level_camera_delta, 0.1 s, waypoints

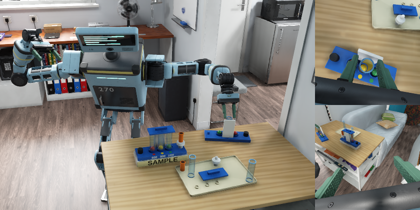R -569 552 1614, 64 42 -64, -59 -25 -76, 110. L 400 833 1506, 5 79 -61, -100 1 -8, 40. Base. Camera 975, 0 46 89, 100 -1 0

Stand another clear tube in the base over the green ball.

R500500500500500500500 L501462482500499500500 B500500500
